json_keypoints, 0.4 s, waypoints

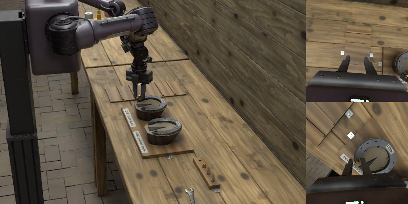R 404 120 98, 0 0 -100, 79 -61 1, 26. L 458 348 169, 43 -1 -90, 0 -100 1, 44. Camera -25 -1727 1029, 23 86 -45, 97 -25 2
{"right": {"points": [403.3, 120.5, 218.1, 385.5, 134.1, 98.0, 421.7, 105.9, 98.2]}, "left": {"points": [407.4, 349.0, 277.4, 458.5, 316.5, 169.1, 458.5, 380.2, 168.7]}}

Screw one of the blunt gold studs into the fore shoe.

{"right": {"points": [403.7, 120.2, 218.9, 381.8, 115.2, 98.8, 426.7, 124.6, 99.0]}, "left": {"points": [407.6, 348.7, 277.7, 458.7, 316.2, 169.3, 458.7, 379.9, 168.9]}}
